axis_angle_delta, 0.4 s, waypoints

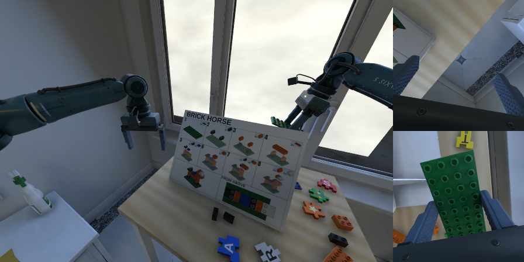R 571 -321 235, 12 31 -94, 94 -34 0, 62. L 505 201 174, 0 0 -100, 0 100 0, 110. Base. Camera 120 4 448, 88 4 -48, 4 -100 0

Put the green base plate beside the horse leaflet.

right position: -4.7 6.7 8.2; rotation: -0.93 0.36 0.11 7.0; gripper: 5.3
left position: 0.0 0.0 0.0
base: 0.0 0.0 0.0
